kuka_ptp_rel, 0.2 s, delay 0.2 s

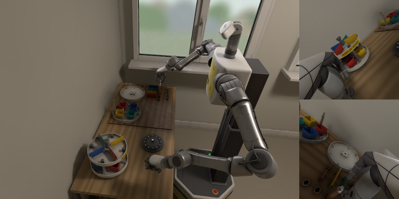R joints -9 80 -26 125 27 -43 59, 471 -458 166, 0 1 -100, 100 1 0, 17, tips 15 28 134, 17 74 135, 7 47 80, -10 44 71. L joints -27 74 -13 120 26 -19 36, 440 476 151, 20 -5 -98, -94 27 -21, 12, tips 16 -31 122, 18 -72 124, 7 -47 80, -11 -43 71. Torso joints 807. Base. Camera 394 1145 1129, 9 -80 -59, -99 -12 2

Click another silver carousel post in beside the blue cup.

R: PTP_REL {A1 -0.05, A2 -0.04, A3 0.01, A4 -0.02, A5 -0.06, A6 0.02, A7 -0.01}
R: GRIP(16.4)
L: GRIP(11.8)
